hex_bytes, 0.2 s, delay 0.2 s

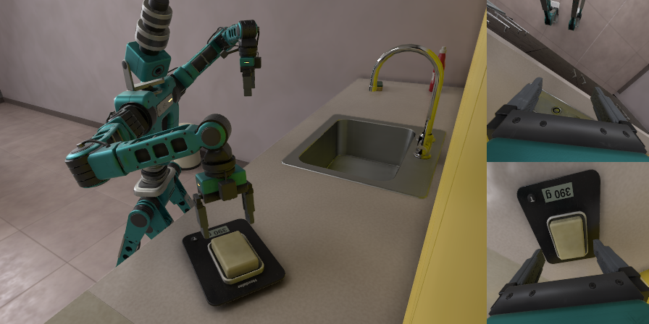R -58 454 568, 6 99 -13, 91 0 40, 94. L 6 341 1218, 0 100 0, 14 0 99, 94. Camera 1508, -2 47 88, 100 5 0

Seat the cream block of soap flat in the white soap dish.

85C7E2794800800800002800800800800800800000
